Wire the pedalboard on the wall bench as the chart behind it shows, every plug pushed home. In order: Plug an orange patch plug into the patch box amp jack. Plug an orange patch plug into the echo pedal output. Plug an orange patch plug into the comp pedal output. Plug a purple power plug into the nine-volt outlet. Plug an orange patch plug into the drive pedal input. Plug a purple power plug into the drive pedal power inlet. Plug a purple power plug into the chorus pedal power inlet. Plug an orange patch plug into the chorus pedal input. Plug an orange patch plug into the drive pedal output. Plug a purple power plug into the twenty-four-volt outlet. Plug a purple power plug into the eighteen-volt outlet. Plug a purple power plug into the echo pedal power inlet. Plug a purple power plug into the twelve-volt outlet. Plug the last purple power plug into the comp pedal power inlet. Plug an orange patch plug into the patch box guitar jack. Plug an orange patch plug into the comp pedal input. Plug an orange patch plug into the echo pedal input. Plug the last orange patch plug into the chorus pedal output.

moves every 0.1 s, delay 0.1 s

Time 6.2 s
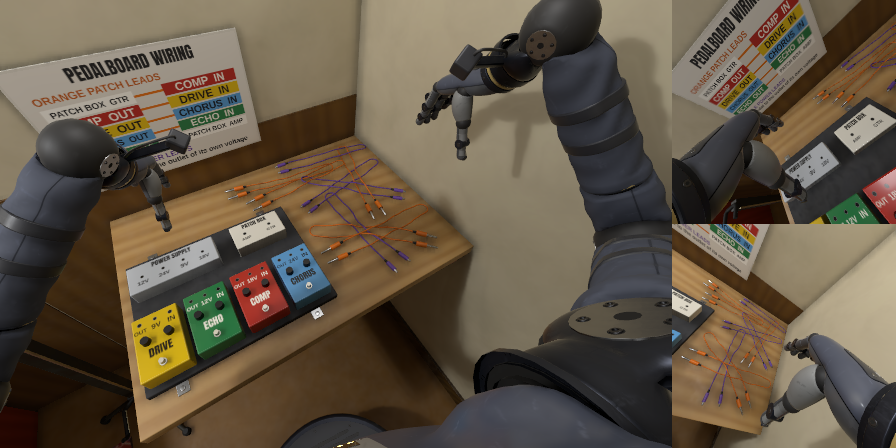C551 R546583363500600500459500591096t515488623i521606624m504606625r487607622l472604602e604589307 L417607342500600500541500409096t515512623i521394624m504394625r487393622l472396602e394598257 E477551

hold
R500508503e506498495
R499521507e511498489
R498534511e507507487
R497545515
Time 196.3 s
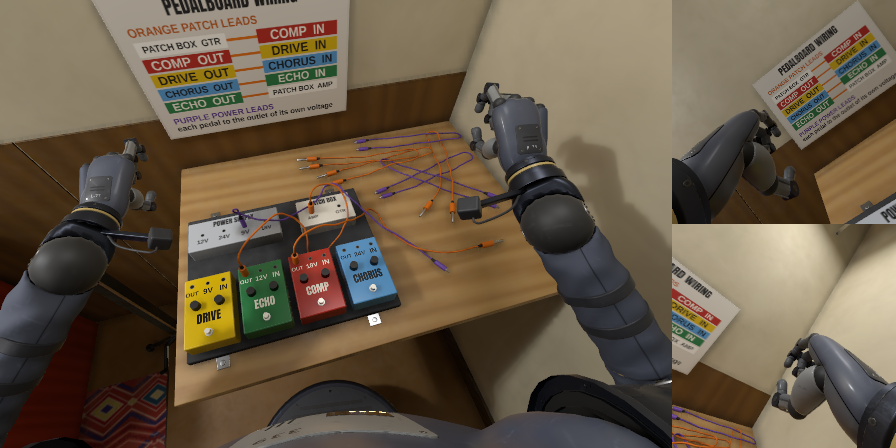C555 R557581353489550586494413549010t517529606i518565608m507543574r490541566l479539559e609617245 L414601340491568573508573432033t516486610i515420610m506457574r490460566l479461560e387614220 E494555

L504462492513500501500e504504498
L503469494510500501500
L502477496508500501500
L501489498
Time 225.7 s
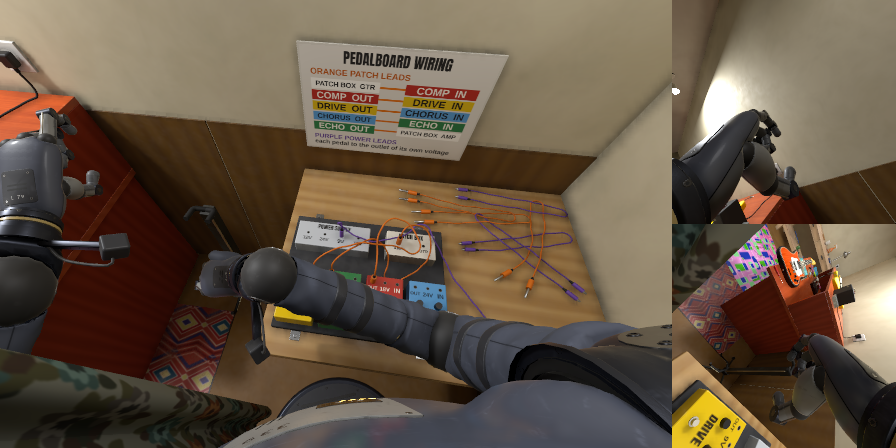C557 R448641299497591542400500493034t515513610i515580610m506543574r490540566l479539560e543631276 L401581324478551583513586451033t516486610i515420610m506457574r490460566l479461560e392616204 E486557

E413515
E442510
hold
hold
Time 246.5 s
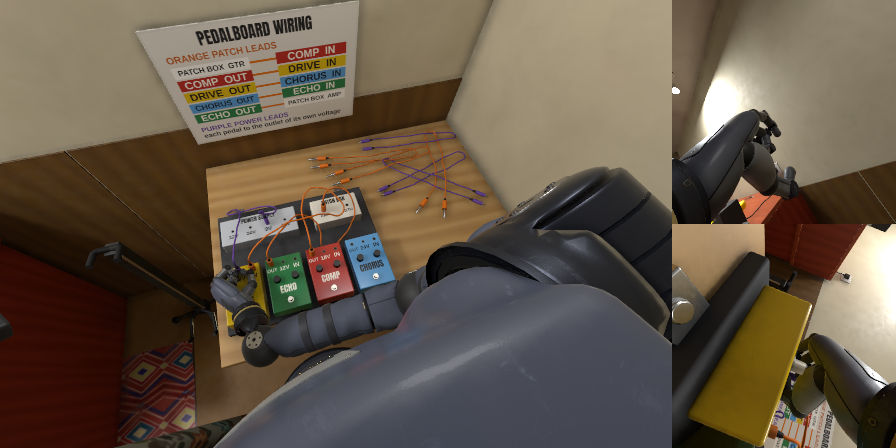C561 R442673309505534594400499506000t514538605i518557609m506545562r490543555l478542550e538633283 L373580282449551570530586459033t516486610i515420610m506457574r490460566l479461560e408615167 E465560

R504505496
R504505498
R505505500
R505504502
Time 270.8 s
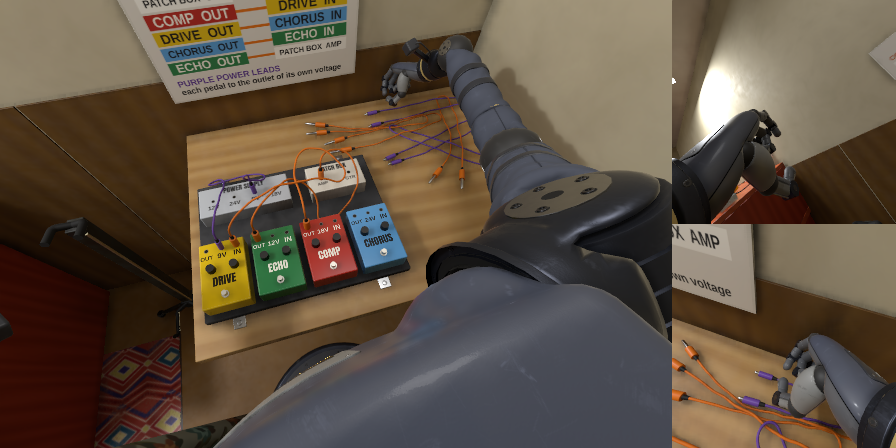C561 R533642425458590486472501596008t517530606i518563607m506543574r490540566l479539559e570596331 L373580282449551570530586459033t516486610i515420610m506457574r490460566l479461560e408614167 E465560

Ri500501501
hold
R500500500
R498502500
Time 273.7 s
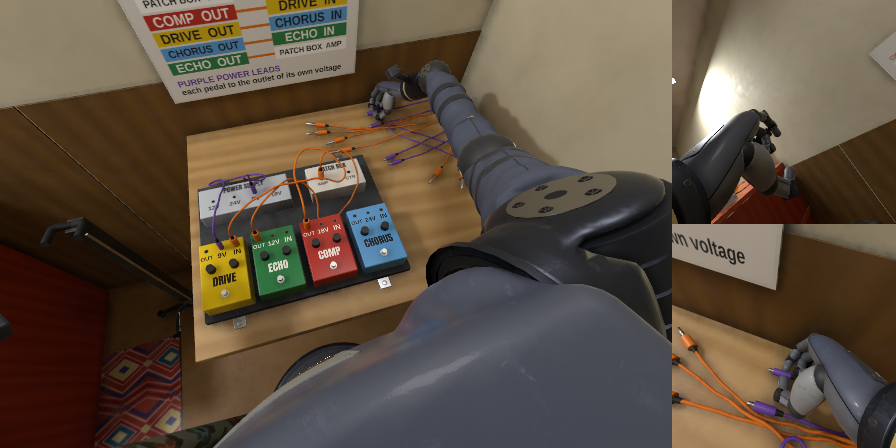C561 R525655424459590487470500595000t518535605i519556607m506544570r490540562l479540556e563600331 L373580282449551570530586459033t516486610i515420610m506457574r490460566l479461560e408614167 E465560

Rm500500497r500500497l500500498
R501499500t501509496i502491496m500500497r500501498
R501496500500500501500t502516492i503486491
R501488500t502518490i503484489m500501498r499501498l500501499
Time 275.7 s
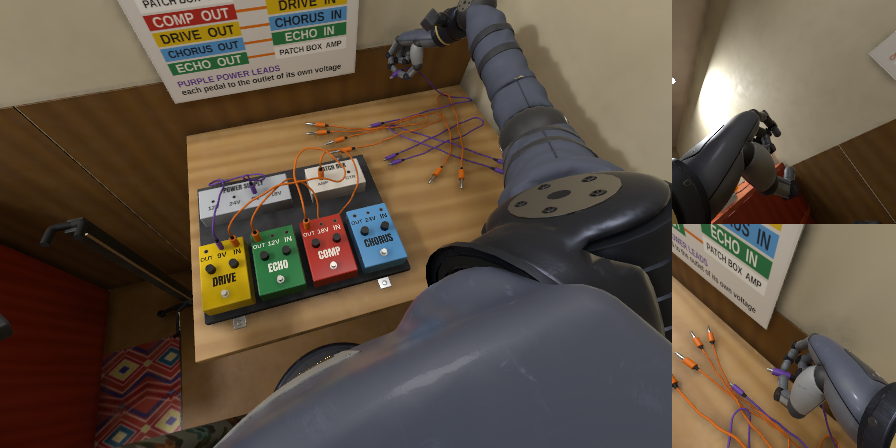C561 R538621423478597490441495581000t518536606i520555608m507545563r490543556l478542551e576588333 L373580282449551570530586459033t516486610i515420610m506457574r490460566l479461560e407614167 E465560

R517467496506484492500
R517468495506484492500
R515469491507485492500
R512471487508485492500
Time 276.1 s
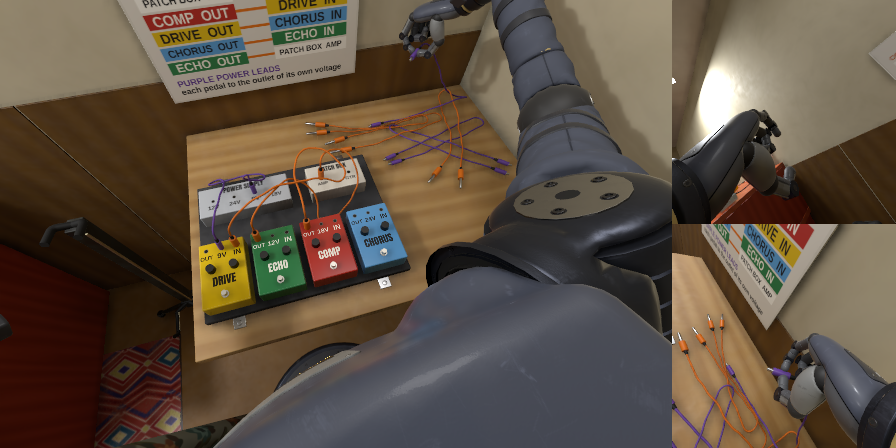C561 R547607421493600497424496564000t518536606i520555608m507545563r490543556l478542551e580580334 L373580282449551570530586459033t516486610i515420610m506457574r490460566l479461560e407614167 E465560

R508473482509485493500
R505476478509485495500
R502478473509485496500t502510495i500490494
R500480469509484496500t502512493i501488492
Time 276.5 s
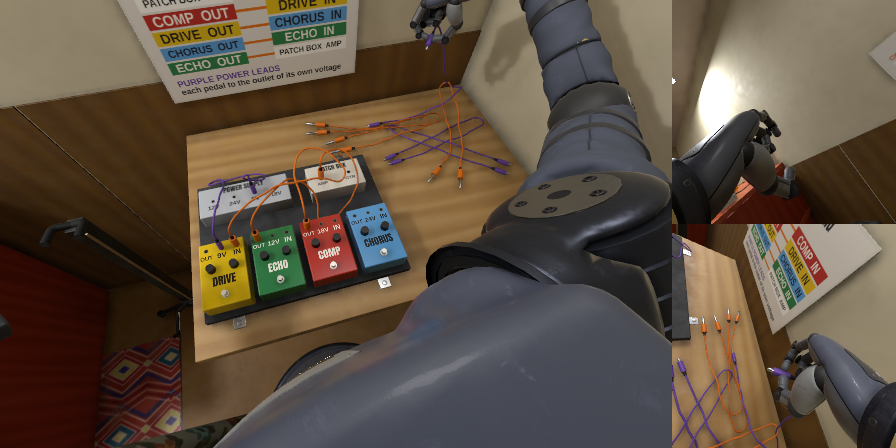C561 R550596414502599511411497545000t518536606i520555608m507545563r490543556l478542551e588577330 L373580282449551570530586459033t516486610i515420610m506457574r490460566l479461560e407614167 E465560

R498482467510484496500t502514492i502487491
R497483466510485497500t502516490i503485490
R495486466510485498500t503517489i504484488
R494490466510485499500t503519488i504482487
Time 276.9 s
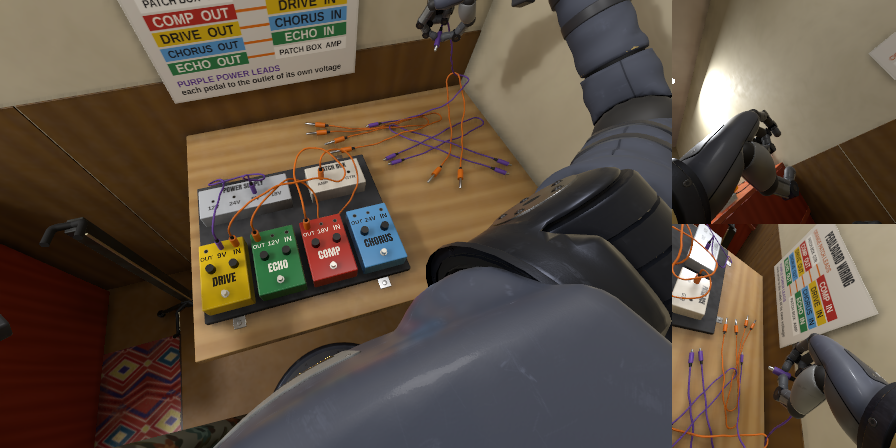C561 R549588400503596527402497522000t518536606i519555608m507545563r490543556l478542551e600575321 L373580282449551570530586459033t516486610i515420610m506457574r490460566l479461560e407614167 E465560

R492496466510485500500
R490501466510485501500t502519488
R489506466510485502500
R488510467510485502500
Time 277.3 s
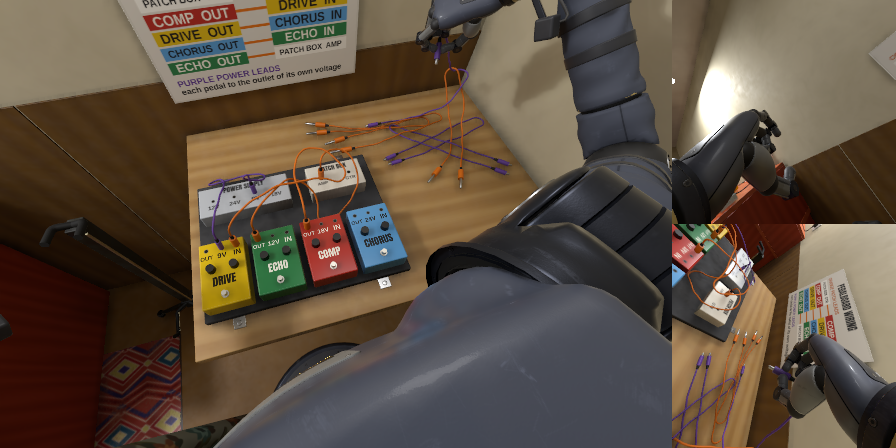C561 R545586385495590543400495498000t519536606i519555608m507545563r490543556l478542551e601587314 L373580282449551570530586459033t516486610i515420610m506457574r490460566l479461560e407614167 E465560

R486512467510485503500
R485513467510485503500
R485514467510484503500
R486513467510484503500
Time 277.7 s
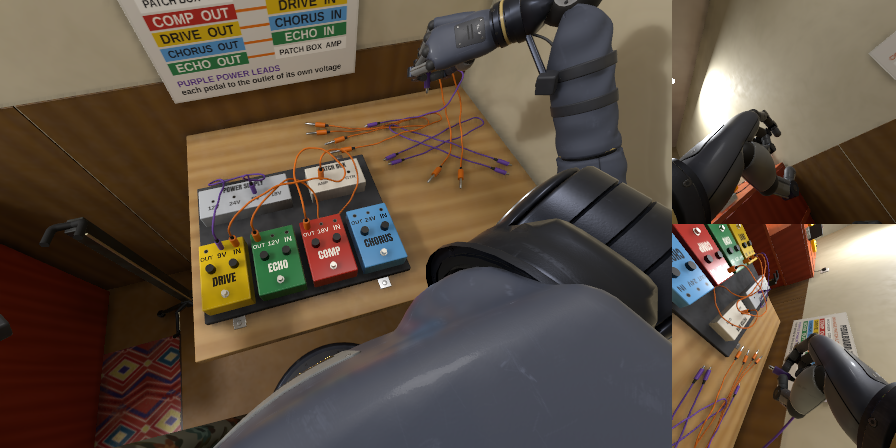C561 R538591371480582554404494474000t519536606i519555608m507545563r490543556l478542551e598601304 L373580282449551570530586459033t516486610i515420610m506457574r490460566l479461560e407614167 E465560

R486513468510485503500
R485513468510485503500
R484514468509485504500t502517489i504484488
R485514469509485505500t501514492i503486491
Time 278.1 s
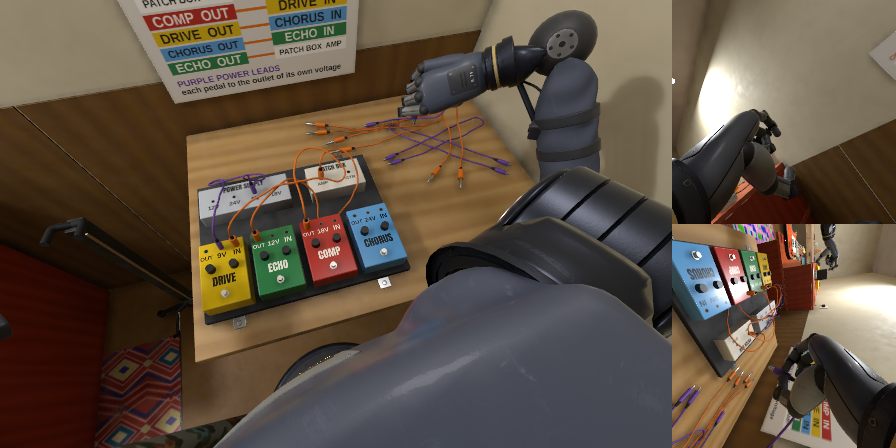C561 R531596357463572559413495452000t519536606i519555608m507545563r490543556l478542551e593612292 L373580282449551570530586459033t516486610i515420610m506457574r490460566l479461560e407614167 E465560

R484515470509484506500t501513492i503487491
R483516471509484506500t500510495i502490494m500500499
R482517472508484507500t500509495
R483519473507484508500i502491494
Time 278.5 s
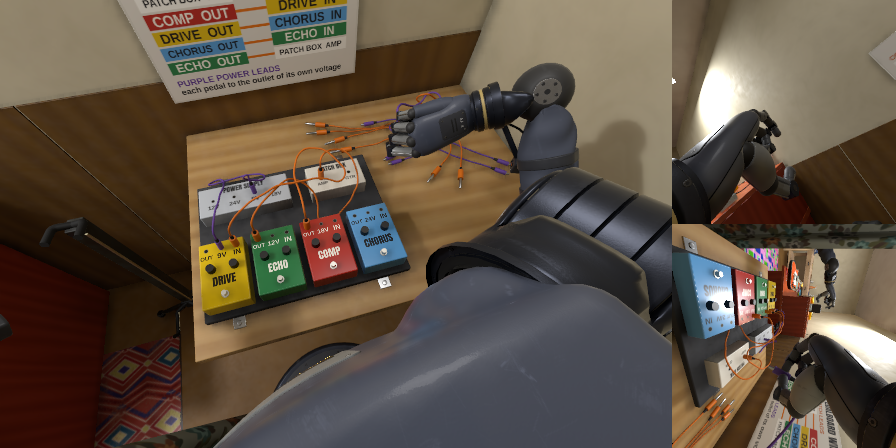C561 R523604342441557557429496430000t519536606i519555608m507545562r490543556l478542551e586622276 L373580282449551570530586459033t516486610i515420610m506457574r490460566l479461560e407614167 E465560

R484523475507485508500t501511494i503489493
R486528479507485508500t500509495i502491494
R489535483506484508500t500508496i502492495m500500501
R492539488505485508500t500509495i502491494
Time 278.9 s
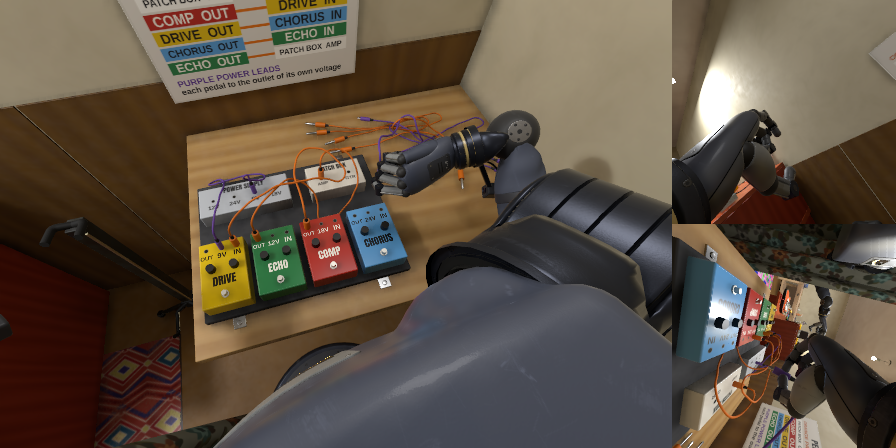C560 R516615332422543546448496415000t518536606i519555608m507545562r490543556l478542551e580627265 L373580282449551570530586459033t516486610i515420610m506457574r490460566l479461560e407614168 E465560

R496536493504489507500
R499528498503492505500t501511494i502489493
R500516500t501513493i503487492
Rt501515491i503485490
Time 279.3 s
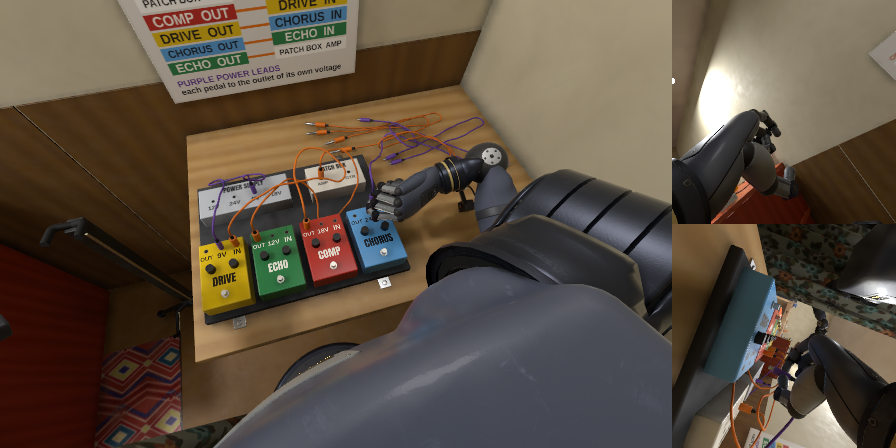C561 R514627330414535537459496409000t518536606i519555608m507545563r490543556l478542551e577628262 L373580282449551570530586459033t516486610i515420610m506457574r490460566l479461560e407614167 E465560

Rt501514492i503486491
Rt501510495i502490494m500500499r500501499
Rt500508496i501492495
hold
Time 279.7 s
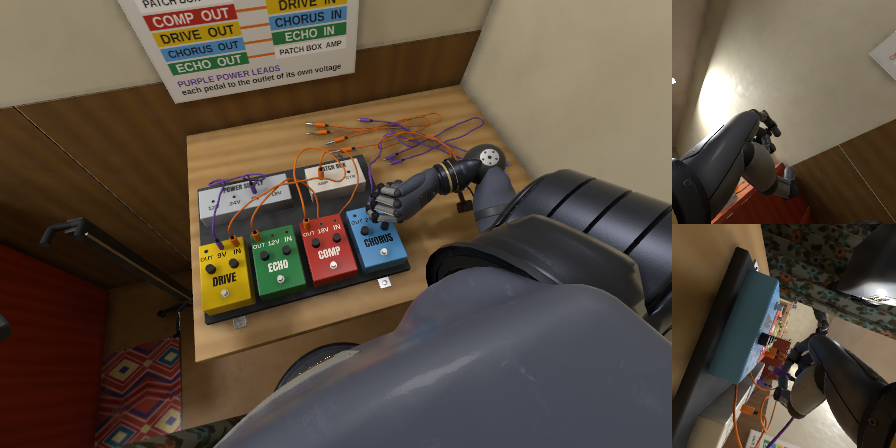C561 R514627330414535537459496409000t518536606i519555608m507545562r490544555l478542550e577628262 L373580282449551570530586459033t516486610i515420610m506457574r490460566l479461560e407614167 E465560

hold
hold
hold
R495508502
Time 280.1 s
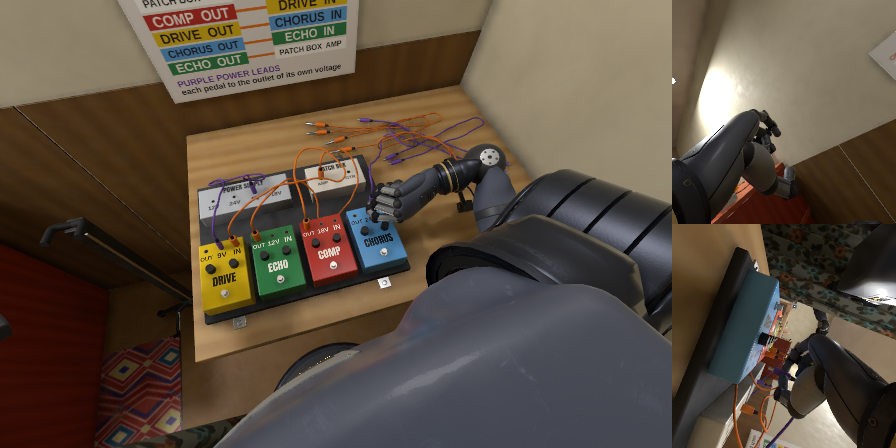C561 R514627330414535537459496409000t518536606i519555608m507545562r490544555l478542550e577628262 L373580282449551570530586459033t516486610i515420610m506457574r490460566l479461560e407614167 E465560

R491515503
R493513503
R498508501
R500505500
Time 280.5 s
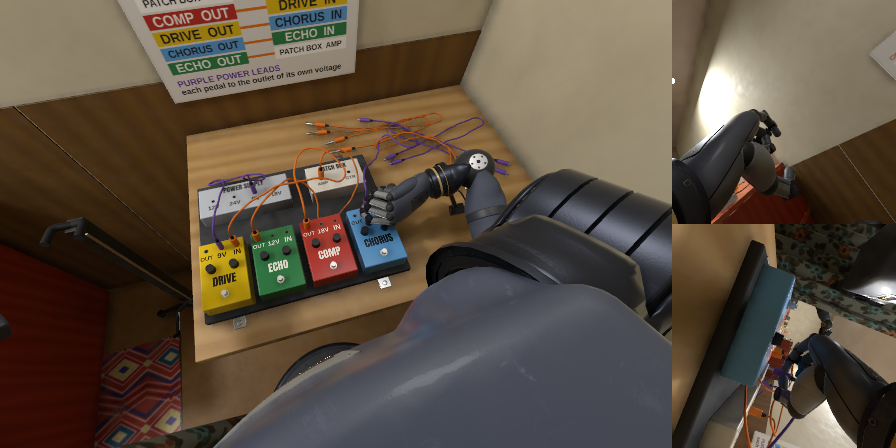C561 R512632331414535537459496409000t518536606i519555608m507545562r490544555l478542550e575629262 L373580282449551570530586459033t516486610i515420610m506457574r490460566l479461560e408614167 E465560

R501504499
hold
R503501500
R504501500
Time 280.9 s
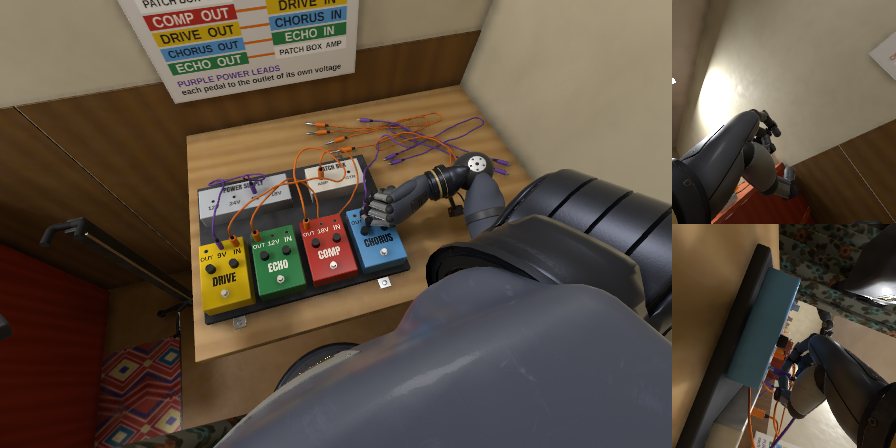C561 R512634331414535537459496409000t518536606i519555608m507545562r490544555l478542550e575629262 L373580282449551570530586459033t516486610i515420610m506457574r490460566l479461560e407614167 E465560

R504502500
R504502499t501510495i502489493m500500501r500499500
R504502498t502512494i503487492
Rt502514493i503485490
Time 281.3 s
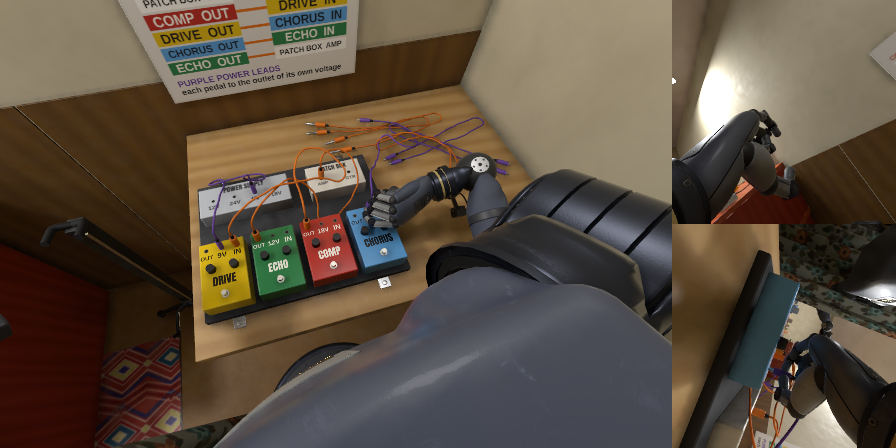C560 R514634331414535537459496409000t517536606i521556608m507545562r490543555l478542550e576628262 L373580283449551570530586459033t516486610i515420610m506457574r490460566l479461560e407614168 E465560

R501502501t503516491i500483488
R500501501t503512493i502487491r500501500
Rt502509495i502490493m500500499
Rt502511494i502488492
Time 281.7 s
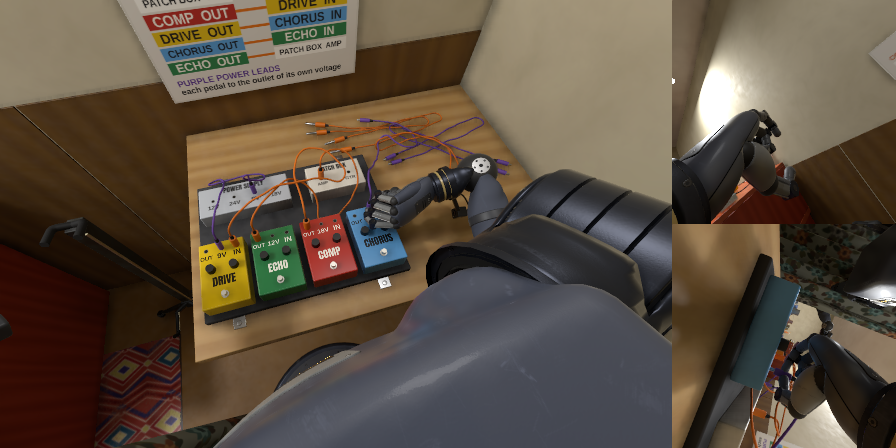C561 R514634330414535537459496409000t517536606i519555608m507545563r490543555l478542550e576628261 L373580282449551570530586459033t516486610i515420610m506457574r490460566l479461560e407614167 E465560

Rt503513493i503486490
Rt502509496i502490494
Rt502510495i502489493
Rt502509496i502491494
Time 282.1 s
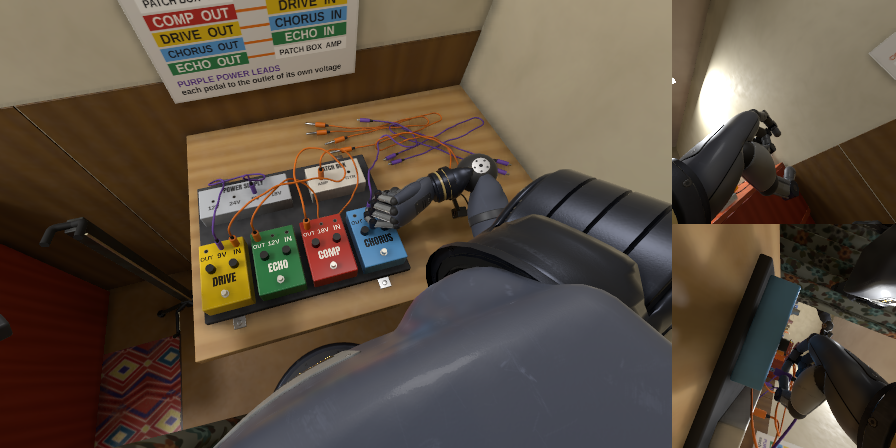C561 R514634330414535537459496409000t517536606i519555608m507545562r490544556l478542550e576628261 L373580282449551570530586459033t516486610i515420610m506457574r490460566l479461560e407614167 E465560

R500501500t502508496m500500501
R500503500
R500505501t502510495i502490493
R501506502t503512494i503488492
R501507502t503514493i503486490
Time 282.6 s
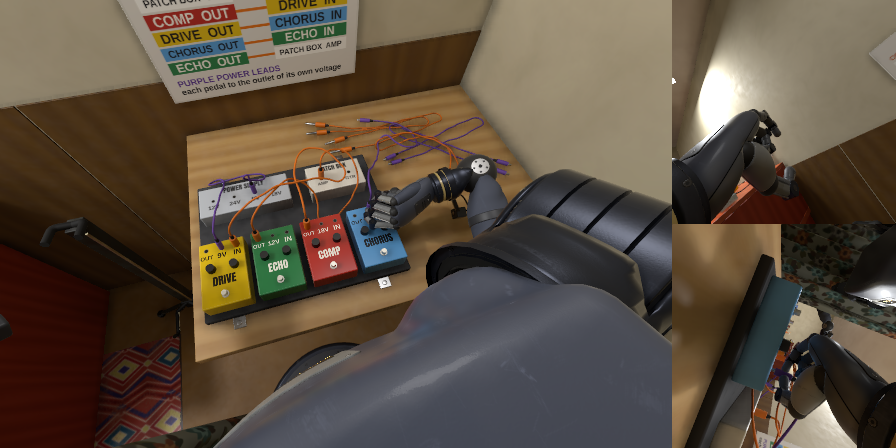C560 R514635331414535537459496409000t517536606i519555608m507545562r490544556l478542550e576628261 L373580283449551570530586459033t516486610i515420610m506457574r490460566l479461560e407614168 E465560

R501508502t504516492i504484489
R501508502t504517490i504483487
R501507502500500500500t505518489i505481486
hold
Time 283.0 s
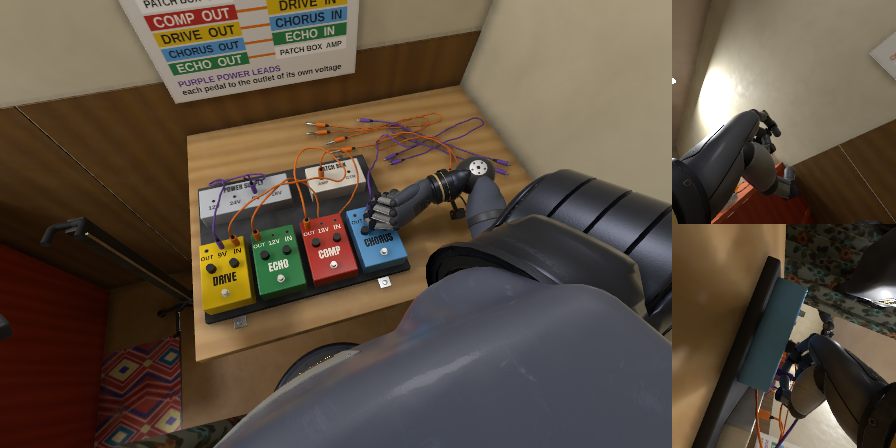C560 R514637331414535537459496409000t516536605i519556608m507545563r490544556l478542550e576628262 L373580283449551570530586459033t516486610i515420610m506457574r490460566l479461560e408614168 E465560

hold
R501498502t503512493i503487491
R501493502t501503499i501496499
R501493502t499499500i500501500
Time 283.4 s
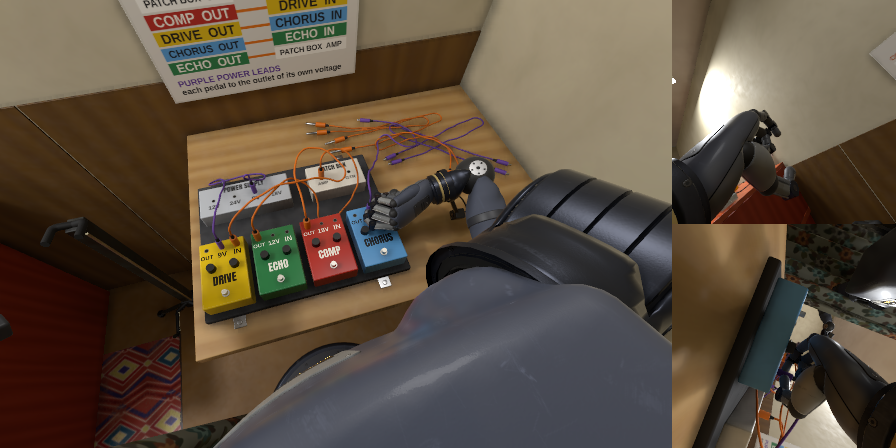C560 R514636331414535537459496409000t517536606i519556608m507545563r490544556l478542550e576628262 L373580283449551570530586459033t516486610i515420610m506457574r490460566l479461560e408614168 E465560

Rt499497500i500503500
Rt498496500i499504499
R501498500t499494500i499507499m500500501r500499501l500500501
R508497497t499487500i498514499m500499505r500498504l500499503
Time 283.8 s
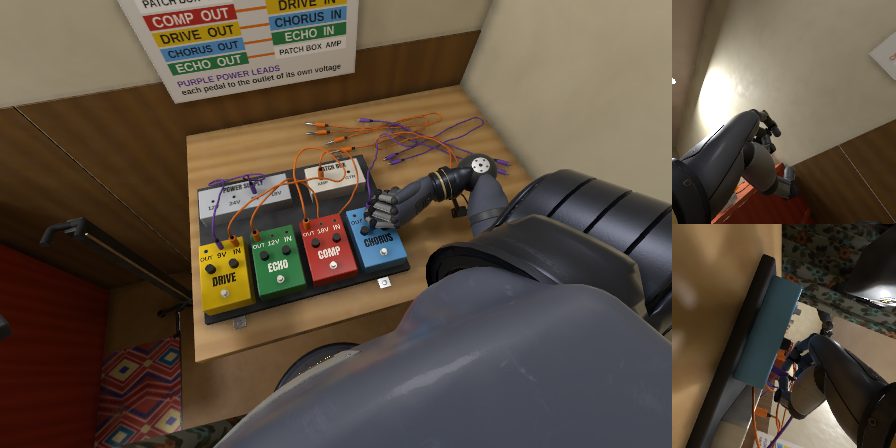C560 R514635331414535537459496409003t517534606i518559608m507545563r490544556l478542550e576628262 L373580283449551570530586459033t516486610i515420610m506457574r490460566l479461560e407614168 E465560

R515495494500500499500t498482504i497520502m500498507r500498506l501497504e514493494
R518488492498500496500t499487503m500498508r500499503l500499504e525487497
R516481493496500492500t500491503m500500506r500497504l500499502e528485502
R511476495495500488500m500500504r500498504l500500502e524486510
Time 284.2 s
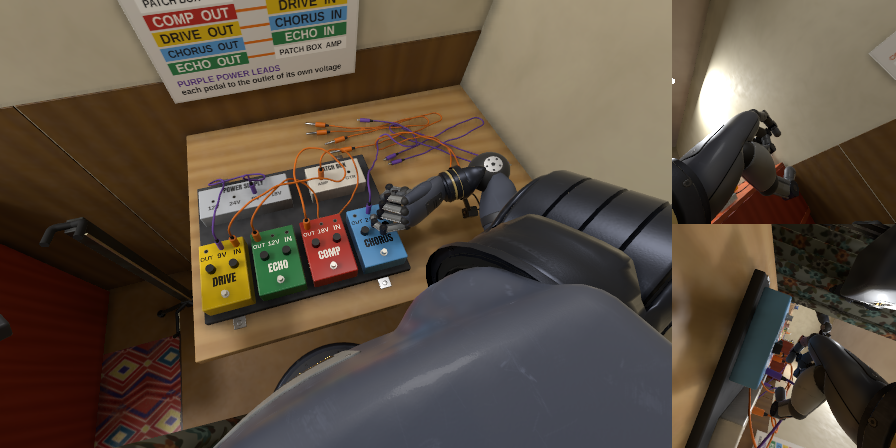C561 R521631329416540536459496409030t515516609i515579610m507543571r490541561l478540555e585623261 L373580282449551570530586459033t516486610i515420610m506457574r490460566l479461560e407614168 E465560

R506474497494500486500m500500503
R503475498493500485500l501500502
R502477499493500485500r500501502e526479528
R502478500493500485500l501500502e531471532
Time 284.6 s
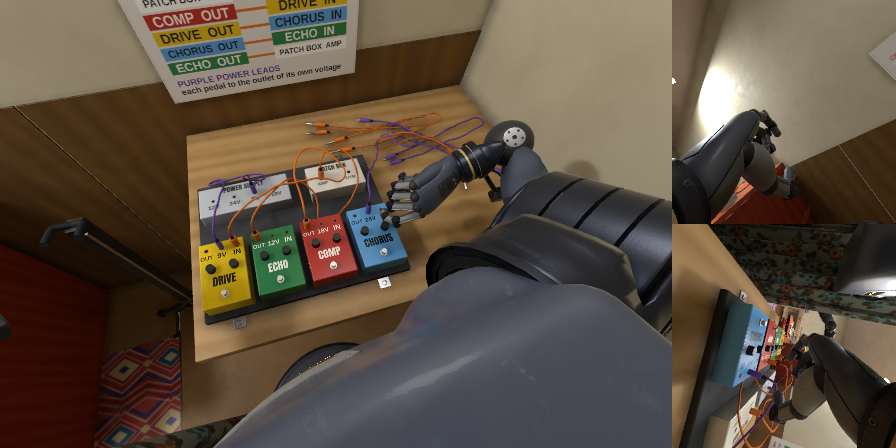C561 R524622327425557533458497409033t516514610i515580610m507543574r490539564l478539557e592619267 L373580282449551570530586459033t516486610i515420610m506457574r490460566l479461560e407614167 E465560

R501479500493500485500l500500502e525472534
R500479500493500485500e517475536
R500479500493500485500l500500501
R500479500493500485500
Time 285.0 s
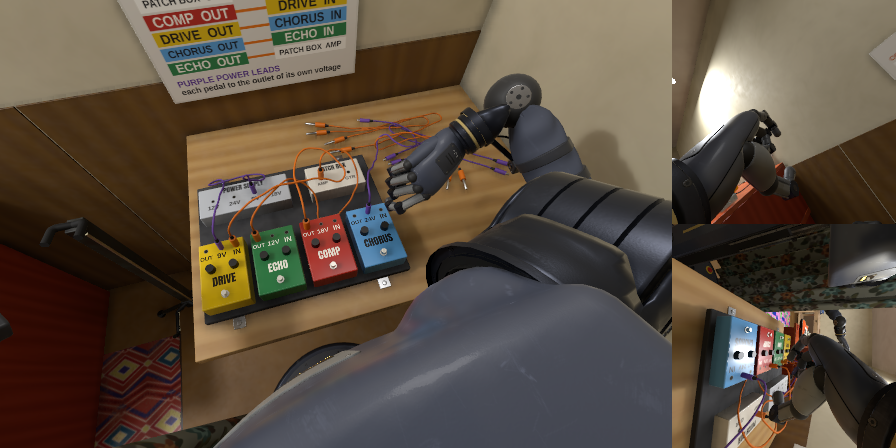C561 R524613327441576526457498410033t516513610i515580610m507543574r490540566l478539559e603607282 L373580282449551570530586459033t516486610i515420610m506457574r490460566l479461560e407614167 E465560

R500480500493500486500
R500483500495500489500
R500488500496500492500
R500494500498500496500
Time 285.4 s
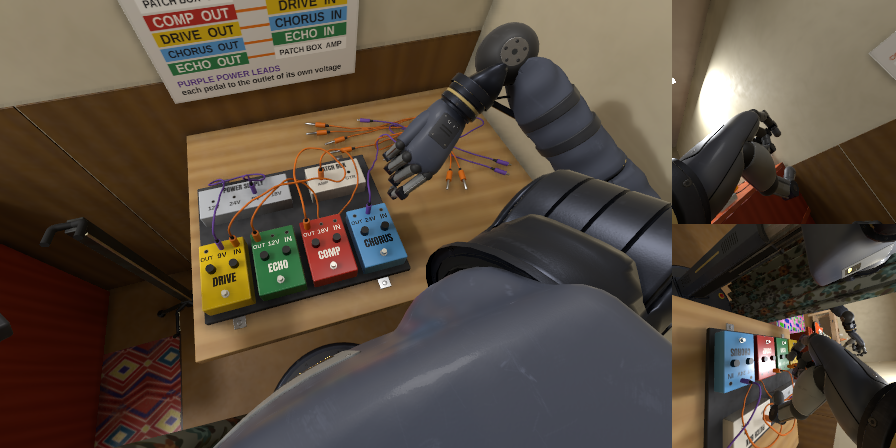C561 R525605326459589518457499410033t516513610i515580610m507543574r490540566l479539559e606595297 L373580282449551570530586459033t516486610i515420610m506457574r490460566l479461560e408614167 E465560

hold
R501500500500500500500
hold
B500500502
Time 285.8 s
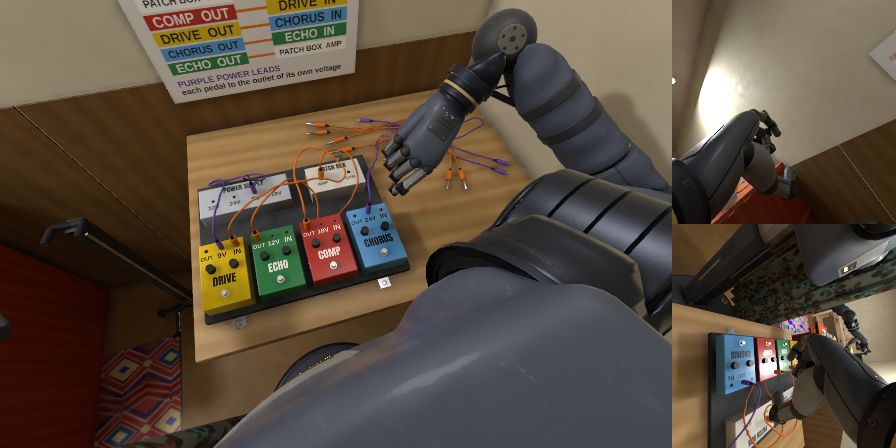C561 R526604326462591517457499410033t516513610i515580610m507543574r490540566l479539559e607592300 L373580282449551570530586459033t516486610i515420610m506457574r490460566l479461560e407614167 E465560

B500500512
B500500529
R498500500 L499500499 B500500545
B500500552
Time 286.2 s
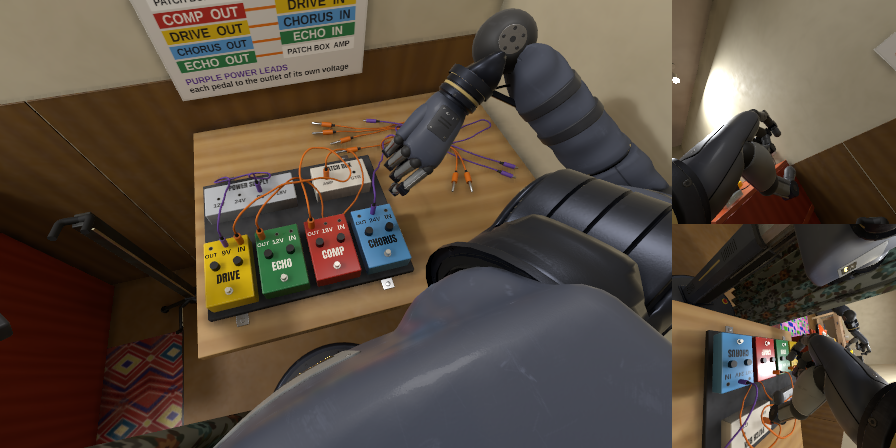C561 R525604326462591517457499410033t516513610i515580610m507543574r490540566l479539559e605592302 L373580282449551570530586459033t516486610i515420610m506457574r490460566l479461560e408614165 E465560

L499501498 B500500549
L500500499 B500500536
B500500517
R502500500 L502499502
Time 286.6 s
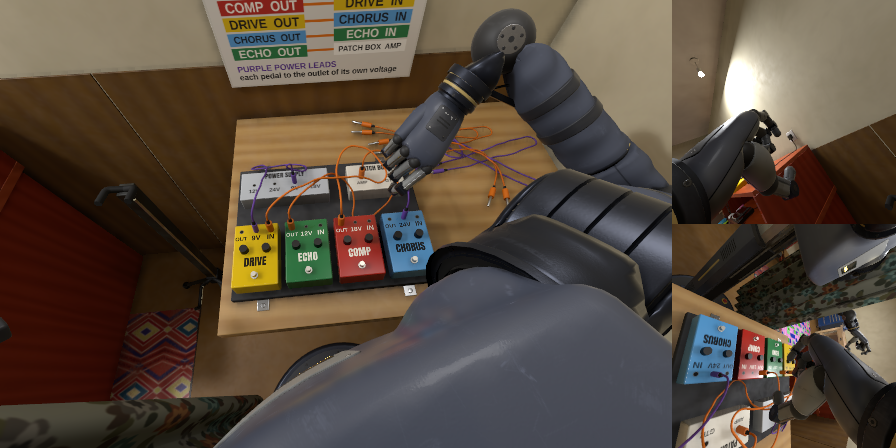C560 R525604327462591517457499410033t516513610i515580610m507543574r490540566l479539559e607592300 L373580282450551570530586459033t516486610i515420610m506457574r490460566l479461560e408614167 E465560

R502500500
hold
hold
hold
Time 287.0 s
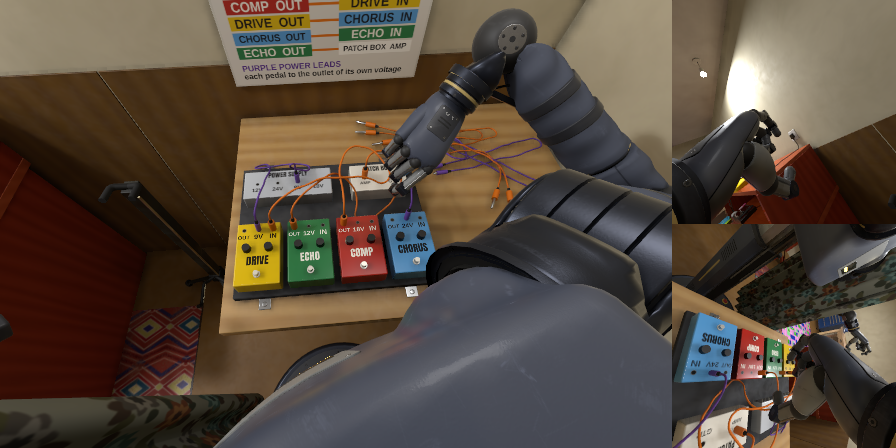C561 R525604326462591517457499410033t516513610i515580610m507543574r490540566l479539559e607592300 L373580282449551570530586459033t516486610i515420610m506457574r490460566l479461560e407614167 E465560

R511501504498503497500t501506497i501492498
R523502510496507494500t502511497i502488498
R533502514495510492500t502511497e512488490
R540503516494511490500t501507499i501494499e517478489
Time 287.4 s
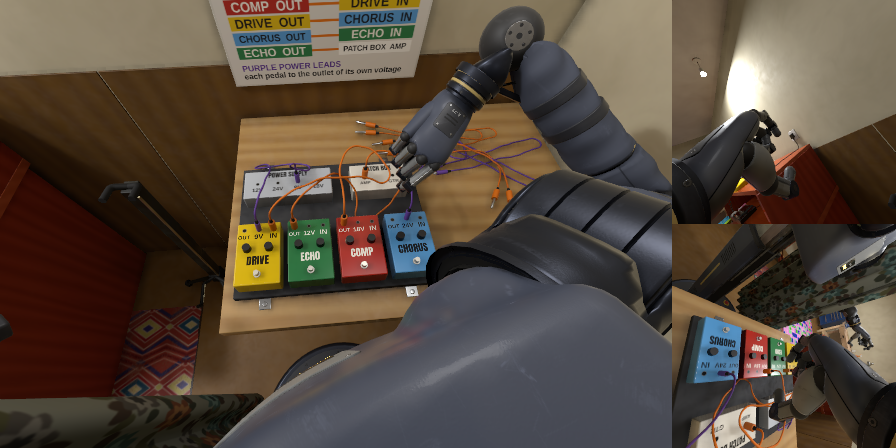C561 R532604329468594516451498413022t517521607i517572608m507543574r490540566l479539559e609591297 L373580282449551570530586459033t516486610i515420610m506457574r490460566l479461560e408614167 E465560

R542503517493512489500t499500500i500497500e516476491
R542503518492512489500i500498500e514476493
R542503518492512490500t500499500e510481496
R543503518492513490500t500501499e505489498
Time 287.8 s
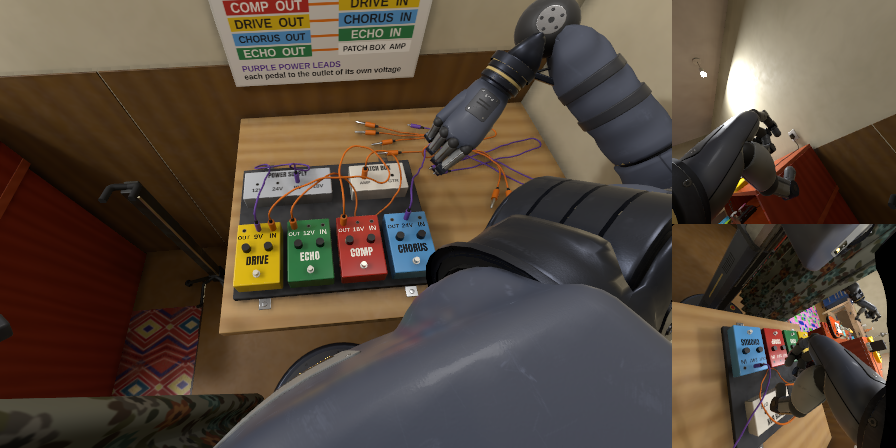C561 R551606337486599509436498424017t516523607i517567608m507543574r490540566l479539559e615581294 L373580282449551570530586459033t516486610i515420610m506457574r490460566l479461560e408615167 E465560

R543503518491513490500t501503499i501497499m500500499r500500499e505486501
R543503518491512491500t500503500i500500499m500501500r500500501e506479503
R543504518491512491500t500502500i500498499r500500499
R542504519490512491500i499502500r500500501
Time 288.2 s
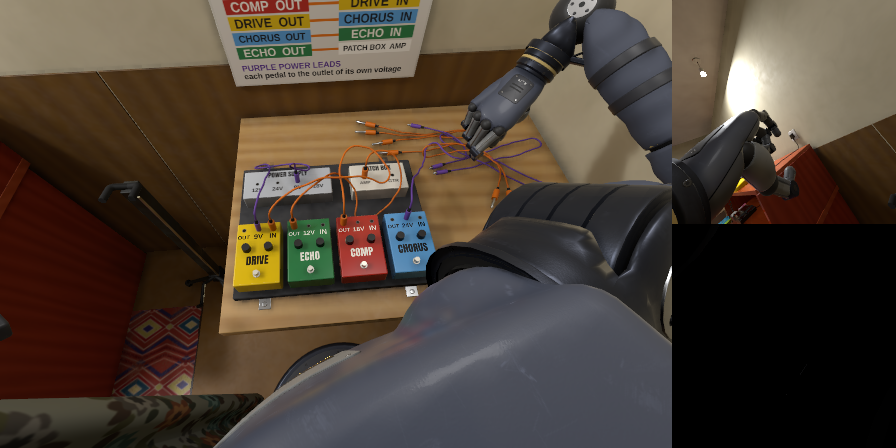C561 R568607344498600499423498436014t517526606i518565607m507543574r490540566l479539559e617576294 L373580282449551570530586459033t516486610i515420610m506457574r490460566l479461560e407614167 E465560

R542504519489512492500
R543504518489512493500
R543507518489512493500e496483517
R541512518489512493500e494478522
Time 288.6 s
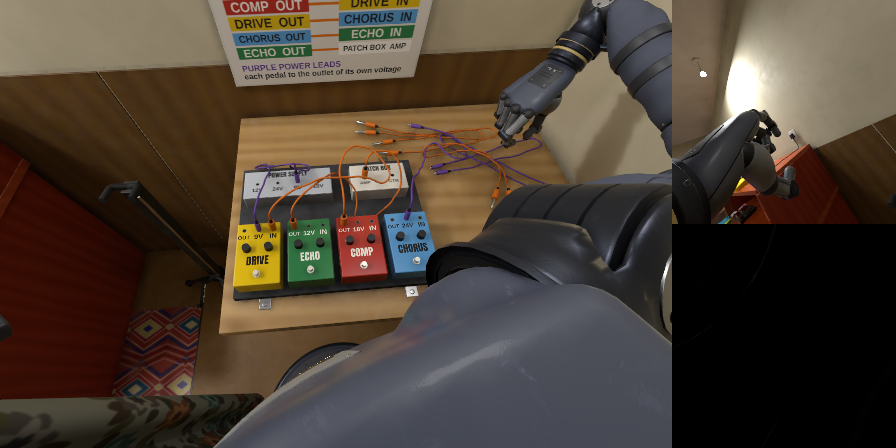C561 R587609351507598482412498452014t517527606i517567607m507544574r490540566l479539559e616571299 L373580282449551570530586459033t516486610i515420610m506457574r490460566l479461560e408614167 E465560

R536520516490511494500
R530527514491510495500
R518529508494507496500
R507525503
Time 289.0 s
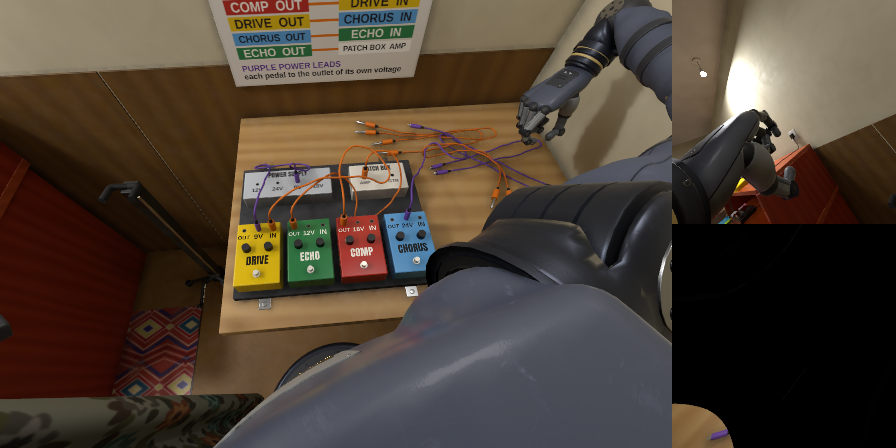C561 R603617358510593465405498468014t517527606i517567607m507544574r490540567l479539559e612561310 L373580282449551570530586459033t516486610i515420610m506457574r490460566l479461560e407614167 E465560

R501514500500501499500
R500504500
hold
hold
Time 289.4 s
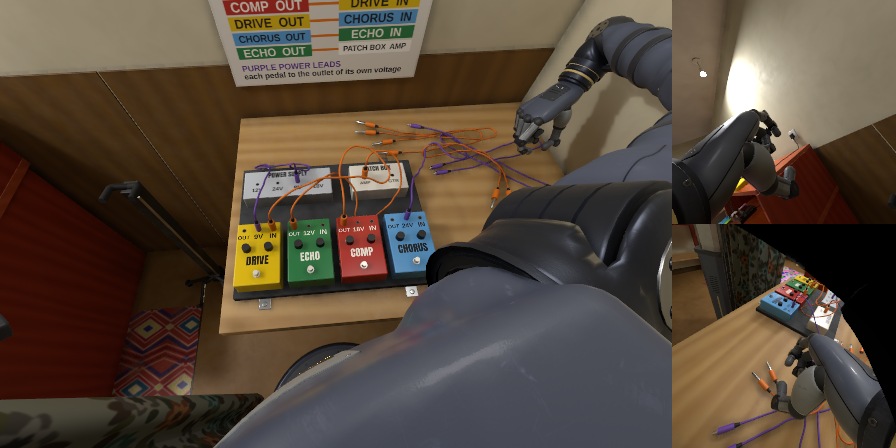C561 R605624358511592463404500471014t517527606i517567607m507544574r490540567l479539559e610559314 L373580282449551570530586459033t516486610i515420610m506457574r490460566l479461560e407614167 E465560

hold
hold
R500502500e500505499 L500502500
R500508500e500511500 L500508500e500508500
R500516500e500517500 L500516500e501516499
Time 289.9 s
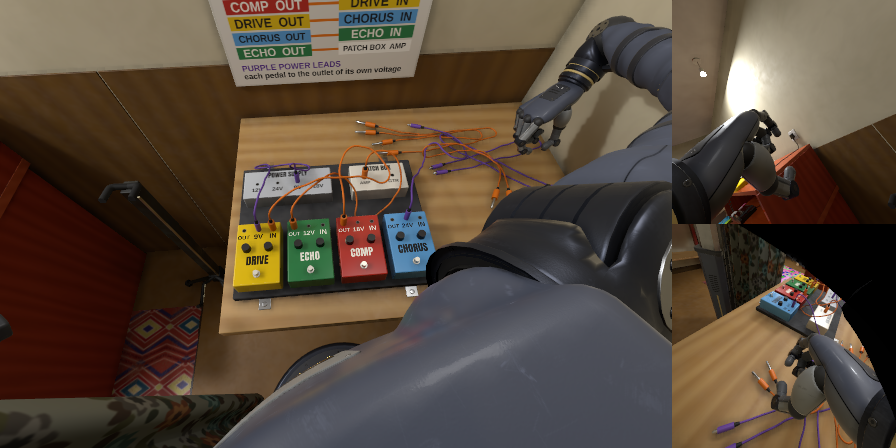C560 R605624358511592463404500471014t517527606i517567607m507544574r490540567l479539559e610560314 L373580283449551570530586459033t516486610i515420610m506457574r490460566l479461560e408615168 E465560

R500523500e499519502 L500523500e503521499
R500525500e498518503 L500525500e504523499
R500523501e498517503 L500523500e503522499
R500520500e500519501 L499520500e500520500
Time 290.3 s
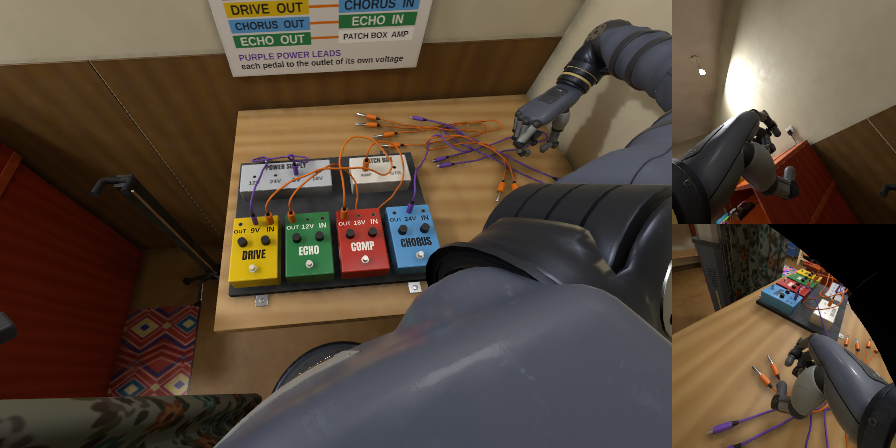C561 R605625358511592463404500471014t517527606i517567607m507544574r490540567l479539559e609559314 L373581282449551570530586459033t516486610i515420610m506457574r490460566l479461560e409615167 E465560

R500518500e501521499 L499518500e498519500
R500513499e502524496 L500513500e494517501
R500505500e502515497 Le495509501
R500501500
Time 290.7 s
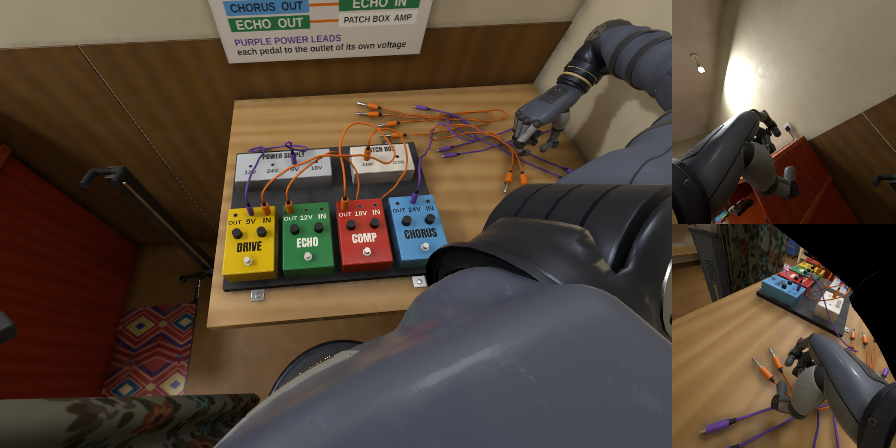C561 R605624358511592463404500471014t517527606i517567607m507544574r490540567l479539559e610559314 L373580283449551570530586459033t516486610i515420610m506457574r490460566l479461560e408615167 E465560

L500500499
hold
hold
R500507492500504500500
